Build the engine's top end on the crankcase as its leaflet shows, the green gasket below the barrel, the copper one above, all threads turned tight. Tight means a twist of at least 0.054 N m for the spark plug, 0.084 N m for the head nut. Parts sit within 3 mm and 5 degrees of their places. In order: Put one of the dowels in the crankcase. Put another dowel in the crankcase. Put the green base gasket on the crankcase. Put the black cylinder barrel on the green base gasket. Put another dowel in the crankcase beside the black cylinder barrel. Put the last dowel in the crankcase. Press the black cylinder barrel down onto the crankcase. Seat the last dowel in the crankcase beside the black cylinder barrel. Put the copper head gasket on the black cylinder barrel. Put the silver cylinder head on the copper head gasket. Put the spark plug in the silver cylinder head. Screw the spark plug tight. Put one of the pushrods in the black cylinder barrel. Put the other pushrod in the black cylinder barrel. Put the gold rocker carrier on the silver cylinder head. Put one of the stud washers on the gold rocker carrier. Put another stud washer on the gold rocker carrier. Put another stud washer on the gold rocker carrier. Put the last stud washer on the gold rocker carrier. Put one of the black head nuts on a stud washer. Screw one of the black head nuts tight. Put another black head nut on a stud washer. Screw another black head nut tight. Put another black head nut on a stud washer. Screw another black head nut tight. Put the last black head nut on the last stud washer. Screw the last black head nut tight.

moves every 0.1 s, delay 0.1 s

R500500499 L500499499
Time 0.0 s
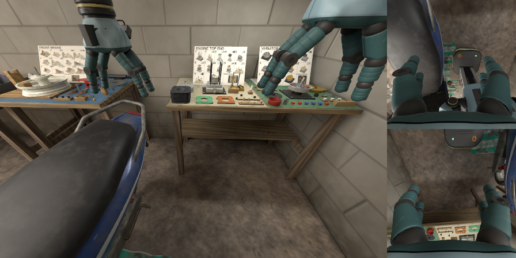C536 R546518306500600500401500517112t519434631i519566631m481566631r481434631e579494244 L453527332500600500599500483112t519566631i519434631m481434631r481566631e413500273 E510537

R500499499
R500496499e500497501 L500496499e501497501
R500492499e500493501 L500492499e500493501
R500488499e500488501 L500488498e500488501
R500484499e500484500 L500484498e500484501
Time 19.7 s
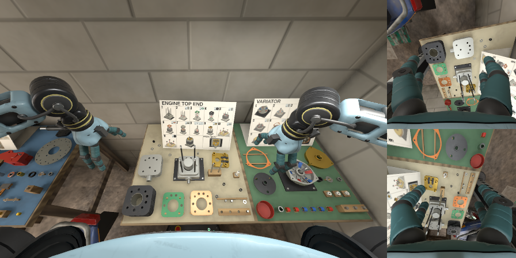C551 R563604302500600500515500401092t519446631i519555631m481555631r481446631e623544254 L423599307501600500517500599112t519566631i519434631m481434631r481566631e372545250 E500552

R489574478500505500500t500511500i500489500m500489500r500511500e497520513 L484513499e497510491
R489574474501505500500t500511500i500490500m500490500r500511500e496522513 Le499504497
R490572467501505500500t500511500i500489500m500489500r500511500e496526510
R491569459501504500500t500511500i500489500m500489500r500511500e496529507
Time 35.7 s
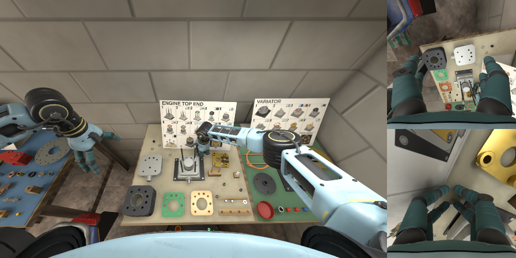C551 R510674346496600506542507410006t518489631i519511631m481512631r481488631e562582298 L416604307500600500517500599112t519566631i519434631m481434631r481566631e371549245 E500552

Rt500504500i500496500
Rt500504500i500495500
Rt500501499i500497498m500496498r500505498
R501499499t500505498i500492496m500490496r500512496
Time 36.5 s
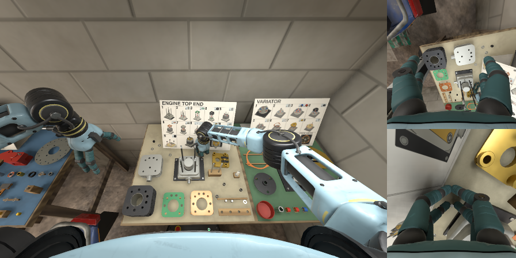C551 R510674346496600506542507410000t518494631i519507631m481512631r481490631e562582298 L416604307500600500517500599112t519566631i519434631m481434631r481566631e371549245 E500552

hold
R501488499 L505503496500506500500
R501476499 L510508494500514500500
R503461497499502501500 L517515490500523500500
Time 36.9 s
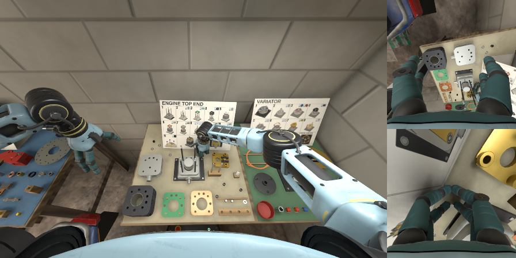C551 R510673346496600506542507410000t518494631i519507631m481512631r481490631e562582298 L416604307500600500518500598112t519566631i519434631m481434631r481566631e371549245 E500552

R505451495498504502500t500502499i500496498 L521520487500530500500
R508440492497507503500 L525523485500536500500
R510434488496509505500 L526524484500539500500
R511437476495514507500 L527525484500540499500e502500516
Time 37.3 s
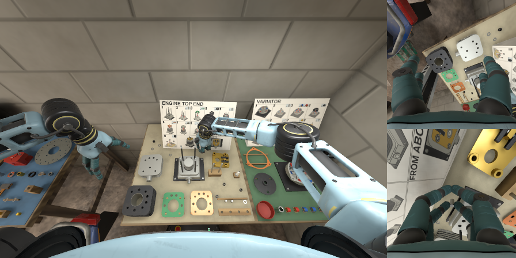C551 R511659345495600505539507408000t518494631i519507631m481512631r481490631e571575300 L422610303500600500547500588112t519566631i519434631m481434631r481566631e371549247 E500552

R510449463494518508500 L527526484500540499500e504502518
R503478451493521510500 L528526485500540499500e504503521
R494507445493521510500t500502499i500497498 L528525486501541499500e506502523
R488529449493518509500 L528525490502541499500e507503526
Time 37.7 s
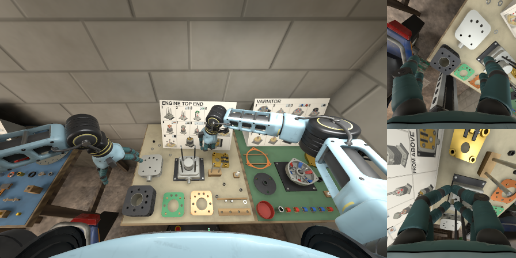C551 R513642335487599502521505402000t518494631i519507631m481512631r481490631e585568297 L431619299499600500582501558112t519566631i519434631m481434631r481566631e372549253 E500552

R486539458495514507500 L527526494503540499500
R489537473497509505500 L526526495504540499500
R494531485 L526526494505540499500
R498520493 L526526492505540499500
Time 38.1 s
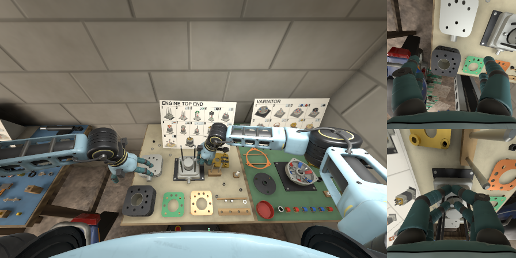C551 R509653321478598500503500400000t518494631i519507630m481512631r481490631e588575293 L440628297500600502599500515112t519566631i519434631m481434631r481566631e375550262 E500552

L527526490505540498500e512513522
L527526488506540498500e510515519
L526526486506540496500e510516515
L526525484507539493500e503519504
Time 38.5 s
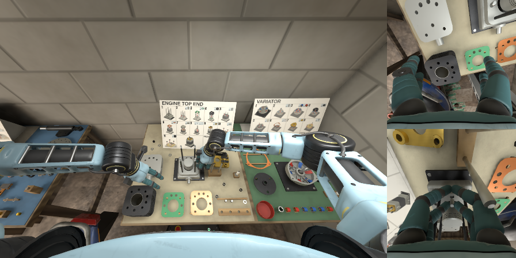C551 R508658320477597500501500400000t518494631i519507630m481512631r481490631e587577292 L448637294503600507595499469112t519566631i519434631m481434631r481566631e379553270 E500552

L525525482508539490500e500520496
L524524478509538487500e495521486
L523524473509537485500e491521479
L522524471509536484500e492521477
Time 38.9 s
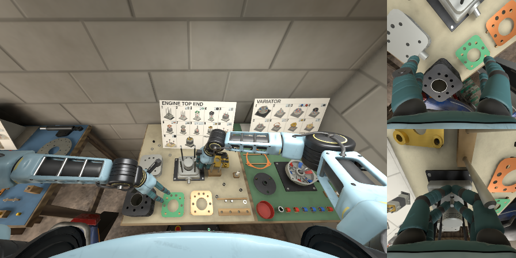C551 R508658320477597500501500400000t518494631i519507630m481512631r481490631e587577292 L457646289516598511572496430112t519566631i519434631m481434631r481566631e380560271 E500552

L522524472509536483500e492519478
L521524476509536483500e496517484
L521525481509535483500e501516493
L519528486508531485500e505517500
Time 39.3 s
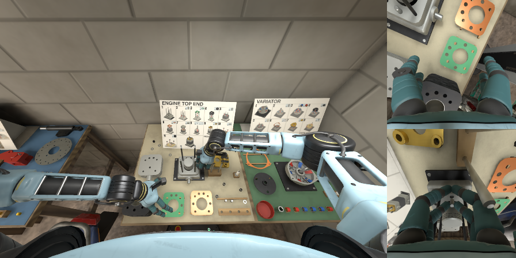C551 R508658320477597500501500400000t518494631i519507630m481512631r481490631e587577293 L465653280538592509536494407112t519566631i519434631m481434631r481566631e378566265 E500552

L516530490507526487500e509517507
L510530494504517491500e510516509
L505528497e510514509
L502519498501503498500
